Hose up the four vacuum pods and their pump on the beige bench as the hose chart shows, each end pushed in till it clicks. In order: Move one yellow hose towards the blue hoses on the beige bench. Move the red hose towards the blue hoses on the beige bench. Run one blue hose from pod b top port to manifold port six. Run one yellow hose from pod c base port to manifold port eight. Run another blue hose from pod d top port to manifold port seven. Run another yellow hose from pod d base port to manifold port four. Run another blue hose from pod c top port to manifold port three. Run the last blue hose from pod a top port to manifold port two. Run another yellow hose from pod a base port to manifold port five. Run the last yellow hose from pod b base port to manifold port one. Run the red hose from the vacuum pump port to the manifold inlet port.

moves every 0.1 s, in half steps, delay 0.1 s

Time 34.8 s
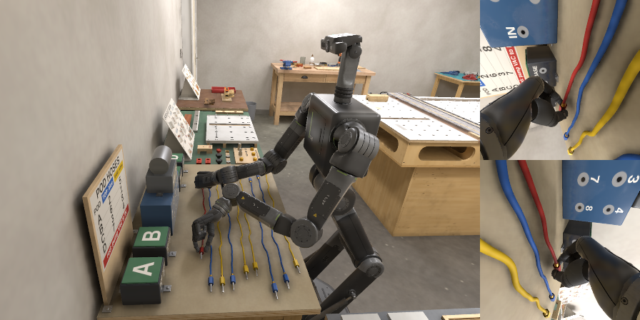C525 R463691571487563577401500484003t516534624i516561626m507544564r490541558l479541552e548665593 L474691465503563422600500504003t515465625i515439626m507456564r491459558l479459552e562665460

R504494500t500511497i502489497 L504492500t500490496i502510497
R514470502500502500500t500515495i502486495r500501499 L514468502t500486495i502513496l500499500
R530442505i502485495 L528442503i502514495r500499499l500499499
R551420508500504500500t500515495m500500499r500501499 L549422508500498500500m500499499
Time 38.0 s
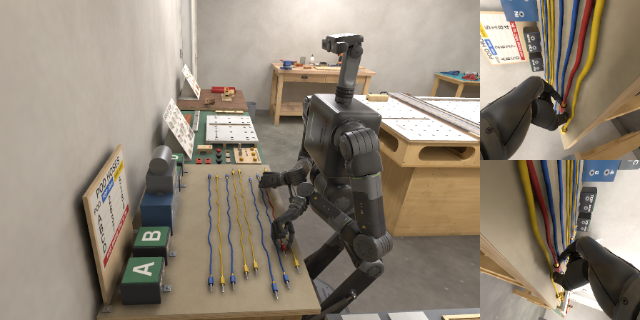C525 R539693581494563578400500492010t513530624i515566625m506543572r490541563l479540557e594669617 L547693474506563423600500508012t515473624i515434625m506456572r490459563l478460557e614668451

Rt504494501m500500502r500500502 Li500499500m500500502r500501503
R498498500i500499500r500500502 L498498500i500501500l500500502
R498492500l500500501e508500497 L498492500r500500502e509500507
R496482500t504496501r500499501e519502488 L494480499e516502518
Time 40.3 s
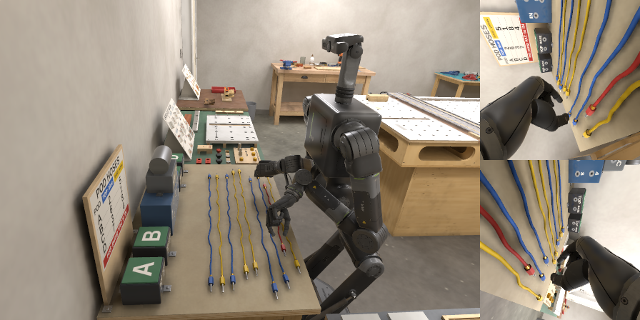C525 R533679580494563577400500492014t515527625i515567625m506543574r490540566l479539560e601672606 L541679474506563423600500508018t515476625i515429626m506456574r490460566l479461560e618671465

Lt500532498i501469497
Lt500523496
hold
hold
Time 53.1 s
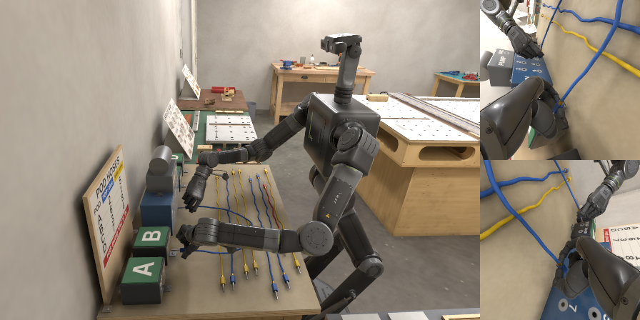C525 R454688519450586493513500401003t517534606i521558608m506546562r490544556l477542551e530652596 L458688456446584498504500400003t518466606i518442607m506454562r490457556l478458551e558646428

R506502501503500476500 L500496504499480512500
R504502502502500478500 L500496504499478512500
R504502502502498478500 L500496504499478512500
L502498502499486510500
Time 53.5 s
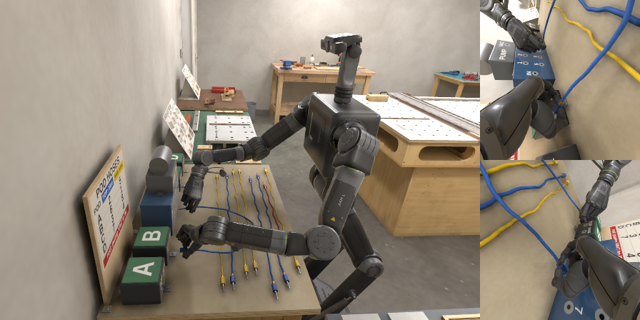C525 R455690519464593494514499401003t519534606i519558608m506546562r490544556l477542551e527648593 L458688455440580489518500402003t518466606i518442607m506454562r490457556l478458551e564649428

R504498502501500494500 L502496502
R502498502
hold
hold
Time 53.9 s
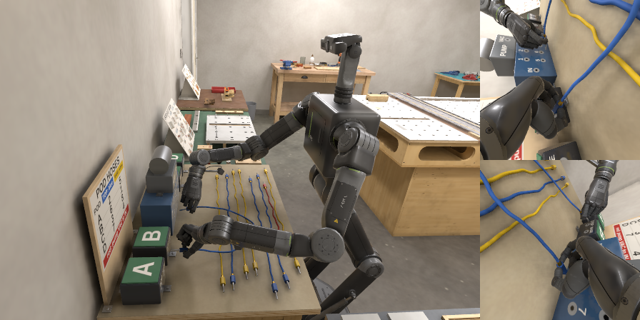C525 R455690520470595495514499401003t519534606i519558608m506546562r490544556l477542551e525647591 L458688455438577485524501403003t518466606i518442607m506454562r490457556l478458551e567651428

R500496502499500508500 L502498502501508494500
R500494502498500516500 L502498502501514490500
R500494504498498520500 L500498502502518486500
R500492502496498520500 L500498504502518486500
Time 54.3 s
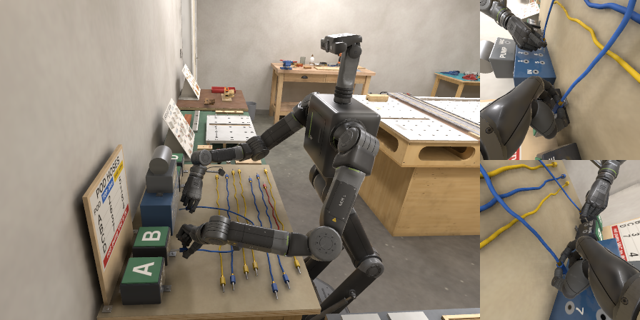C525 R454690519464593494514500401003t519534606i519558608m506546562r490544556l477542551e526648592 L458688455441580489518500402003t518466606i518442607m506454562r490457556l478458551e565650427

R498492502496500520500 L500498504502520486500
R498494502498500518500 L500498502501518488500
R494494501498500514500 L496496500501512492500
R490494501 L492496501
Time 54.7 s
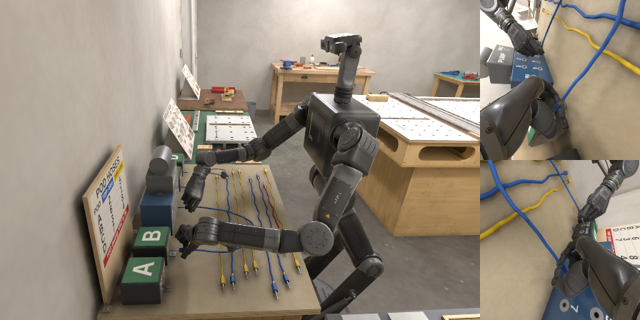C525 R453688520452588493515500401003t519534606i519558608m506546562r490544556l477542551e529651595 L457688456447585497506500400003t518466606i518442607m506454562r490457556l478458551e558646428

R486498500 L486498500
R484498500 L484498500
hold
L496496502
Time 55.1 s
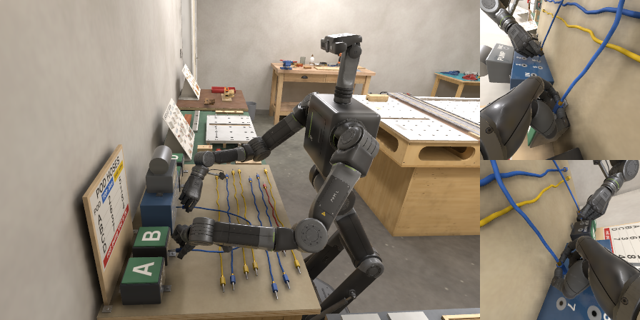C525 R450688519451587492515499401003t519534606i519558608m506546562r490544556l477542551e528650594 L454689456448585498504500400003t518466606i518442607m506454562r490457556l478458551e554645430

hold
hold
R502498502
hold
hold
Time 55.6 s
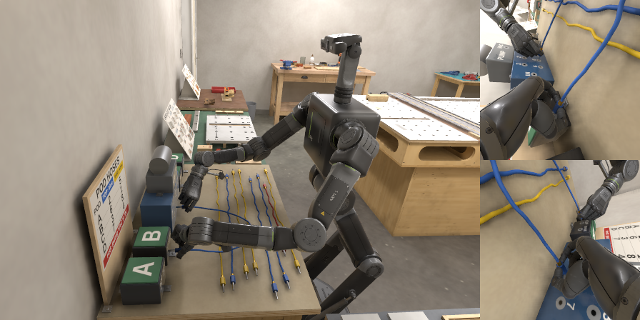C525 R450688519451587492515499401003t519534606i519558608m506546562r490544556l477542551e528650594 L454688456448585498505500400003t518466606i518442607m506454562r490457556l478458551e554645431

hold
hold
R494496501 L494498501
R486498502 L486498500
R482498502499500506500 L482496500499500506500
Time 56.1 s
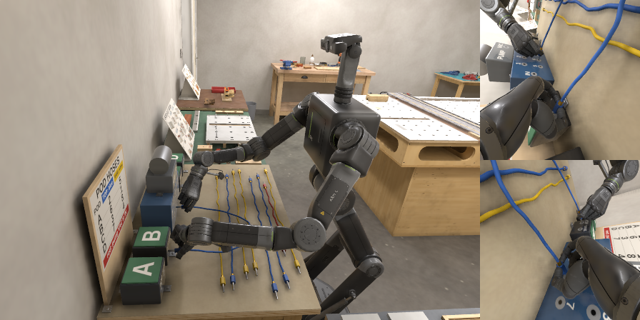C525 R449688519451587492515500401003t519534606i519558608m506546562r490544556l477542551e527649593 L453689456448585498504500400003t518466606i518442607m506454562r490457556l478458551e552645431

R484498502499500512500t500512494i502488492m500500501 L484494500498500514500t501489495i502512493
R490496503498502522500t500514493i503485490 L490494501498498522500t501486493i503514491
R498496504497502530500t500517492i503483489 L496496502497498528500t501484492i504516490
R504494504498502538500t501519490i504481487 L502494500496498534500t501482490i504518488
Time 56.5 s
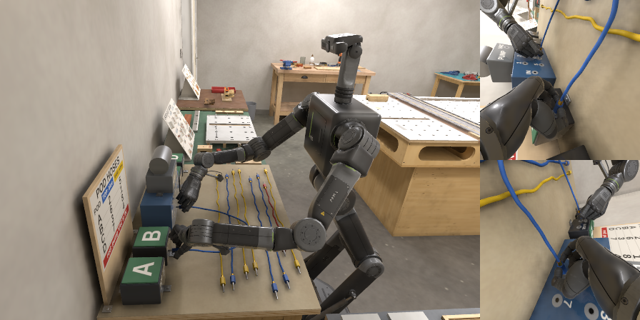C525 R447688519443582492515500401003t519534606i518558607m506546563r490544556l477542551e528650593 L451689455440580497505500400003t519466606i518442607m506454562r490457556l478458551e554646432

R504492504497502542500t502521488i505479485 L504492502496500538500t502480489i505520486
R504492502495502544500t502523485i505477482 L504490502497500540500t502477486i505522483
R502490504495502542500 L502490500498498538500
R502490504497502528500 L502490500499498526500
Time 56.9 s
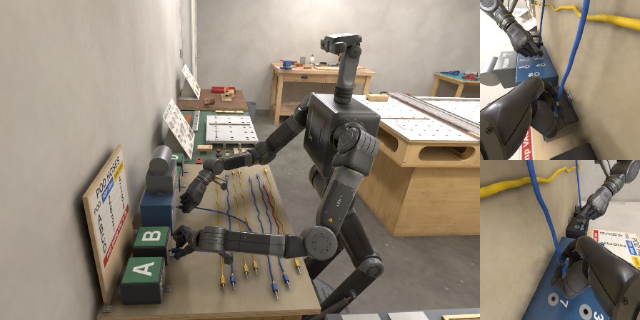C525 R447688519423563491513502401003t520534606i519558608m506546563r490544556l477542551e535656598 L451688455422563496505499400003t520466606i519441607m506454562r490457556l478458551e563652431

Lt500478486
hold
hold
R494490503500496502500 L492490499498504502500
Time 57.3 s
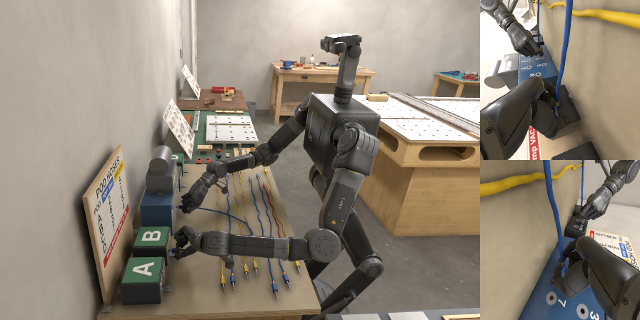C525 R446687519418557491513503401003t521534606i519558608m506546563r490544556l477542551e539658599 L451688455418556495505499400003t520466606i519441607m506454562r490457556l478458551e566654432

R485492504500494502500 L486490498498508502500
R477492505498492502500 L478490498500508502500
R469492509498494502500 L470492497502506502500
R463494508500496502500 L464492496500504502500
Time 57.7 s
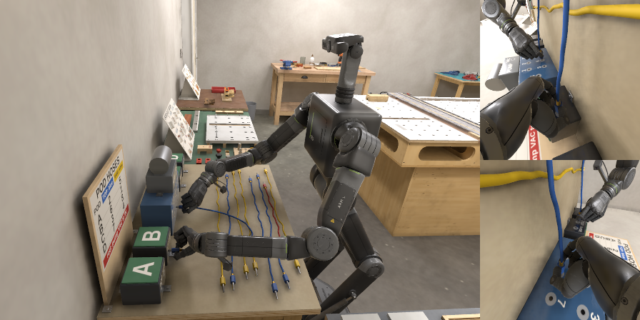C525 R446687518419557487518502402002t523534606i519558607m506546563r490544556l477542551e536656600 L450687456417556499500499400003t522465606i519442607m506454562r490457556l478458551e564653433

R457494507500498502500t499523485i505478485 L460492495t499478485i504521486
R455494507 L458492495
R461496508 L462492496500500500500
R471494509
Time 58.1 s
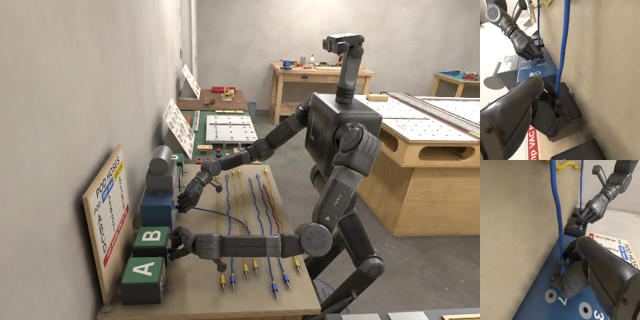C525 R442687518419556485520503402002t524535604i518559607m506546563r490544556l477542551e532653599 L446688455417556501498499400002t524464604i519441607m506454562r490457556l478458551e559652435

hold
R471494509
hold
hold
R477494507t498511494i503487493 L478494499t498489495i502513494
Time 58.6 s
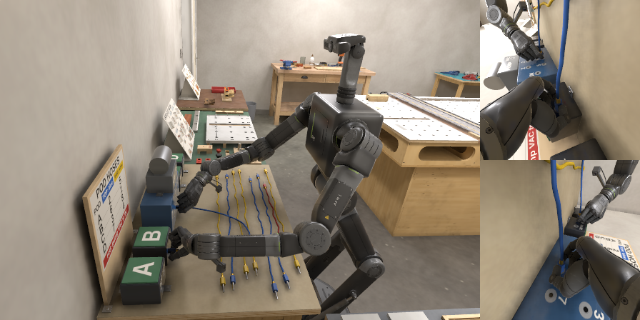C525 R442687518419556484521503402001t524536604i518559607m506546563r490544556l477542551e531652599 L446687455417556502497499400001t524464604i519441607m506454562r490457556l478458551e557651436

R481494506t500499500i500499500 L484494500t499500500i500501500
R487498505500502500500i499500500 L488494501t500501500i500499500
R496500504500500500500t498498501i496501500 L496496502500500500500t499502501i500499500
R510500503t499497501i499501499 L506498505t499502500i500498500
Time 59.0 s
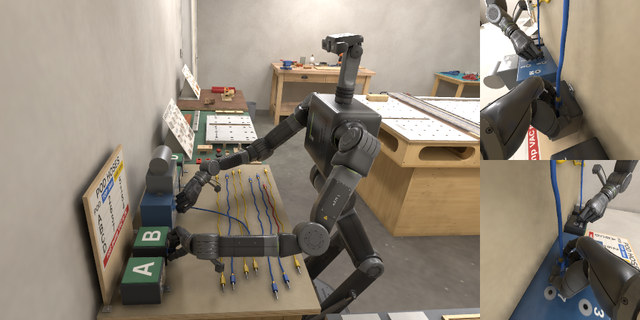C525 R440687519418556485520503402003t525535604i519561608m506546563r490544556l477542551e531653599 L444687455417556501497499400003t525465604i519440606m506454562r490457556l478458551e557651435

R516500502t500497500i499502499 L509498505t500503501i500497501
R514498502t497494501i498505499m500499504r500498503l500499501 Lt496506501i499494501m500501504r500501504l500502503
R512490501500500498500t495495501i498506499m500498507r500499503l501498503 L512492503t495507502m500501506l500501503
R524470505500506498500t494496501i499504500m500498507r500498506l501498506 L524470503500494498500t493505502r500502507l501502506
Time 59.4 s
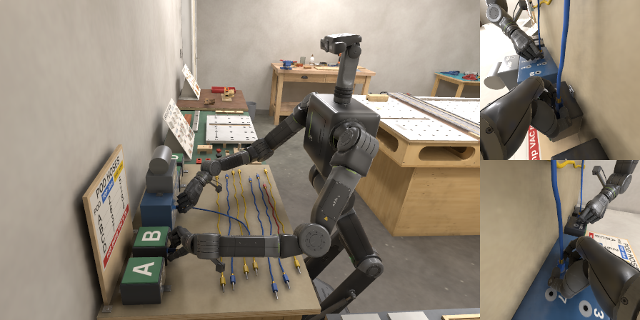C525 R442687519418556485520503402010t523530605i518565607m506545565r490542557l477542551e533654600 L445687455417556502497499400010t523470605i518435607m506455564r490458558l478459552e559652435

R539448510498514498500t496499501i500501500m500499507r500499504l502497505 L540448501500484496500t496502501m500500506l500500504
R552440522496530498500l501499505 L554440500502466496500t498499500m500500505r500500503l500500503
R554442538496548496500t499500501m500500503r500500502l501499503 L561444499504450496500t499499500m500501505r500500502l500500502e577516475
R552452554495560493500r500500502e571550480 L561450497506440497500m500501503r500500502e572530502
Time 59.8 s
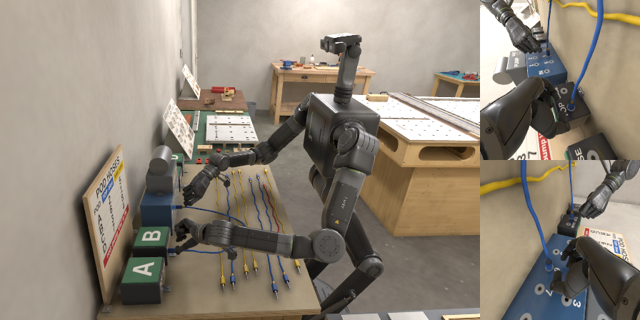C525 R450678522418557495507501400013t518528606i517567607m506543573r490541562l479539558e538658602 L454678454419558489513499401013t518473606i518434607m506456571r490459563l478460557e568652428

R547460568495564493500r500500502e553532492 L555456492508436497500m500501502e558546535
R541470579494566495500r500500502l500500501e539518509 L552468488509434495500m500500501r500500502l500500501e547554562
R540478587494566495500m500500501e540520501 L550476482509434495500e537560585
R539486595495566493500e540518501 L551484476507432495500l500501501
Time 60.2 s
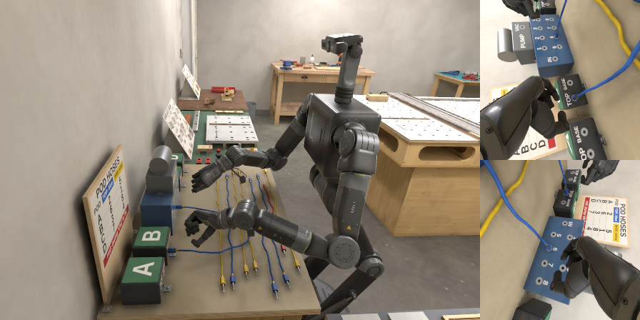C525 R459671537426561527464498407013t518527607i517567607m506543574r490541565l479539559e550665601 L465671451432561460553503415013t517473606i518433607m506457574r490459566l478460559e580660433

R539492601495564493500r500499501e532514506 L554492472507432495500
R538498609495564493500e533512508 L554500472507432493500r500501500l501501501
R535506615495562493500 L552506472507434493500e503528583
R533514620495562493500 L550514469505436493500e501514548
